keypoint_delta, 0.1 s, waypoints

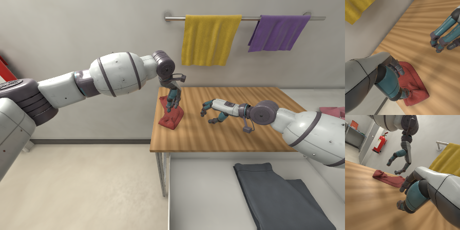R 188 454 485, -35 88 32, -66 -47 59, 30, tips 21 33 153, 30 83 155, 6 84 154. L -2 429 542, -13 96 -26, -42 -29 -86, 50, tips 21 -23 153, 30 -93 154, 6 -93 154. Base. Head 0 42. Camera 674, 0 67 74, 100 0 0

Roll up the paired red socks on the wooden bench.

R500500500503503497497499502t500500499i500501500 L468481436528531554534492568t500500500i500500500m500500500 B500500500 E498500
